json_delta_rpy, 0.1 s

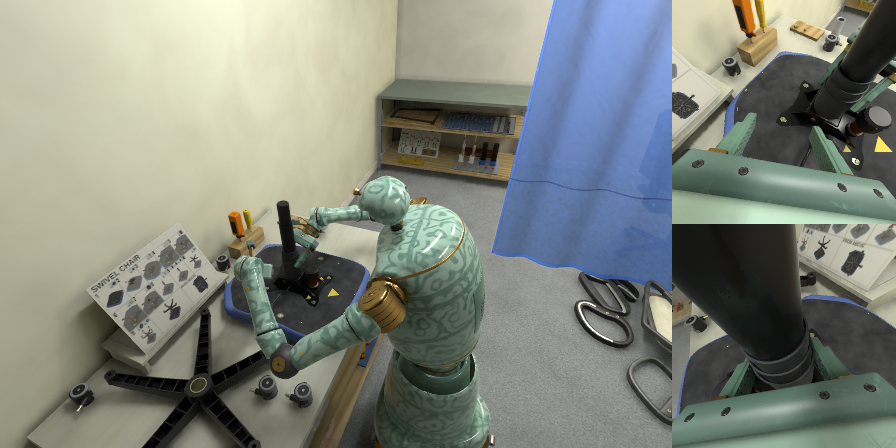R 589 -29 826, 29 78 -56, 94 -35 0, 70. L 639 105 872, 36 -64 -68, -92 -36 -16, 75. Base. Camera -35 898 1745, 34 -75 -57, -92 -38 -5

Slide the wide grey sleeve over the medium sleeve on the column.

{"right": {"position": {"x": 0.3, "y": 0.0, "z": 0.0}, "grip": 0.61}, "left": {"position": {"x": 0.9, "y": 12.4, "z": -3.6}, "rotation": {"roll": 1.8, "pitch": 0.0, "yaw": -1.7}}}
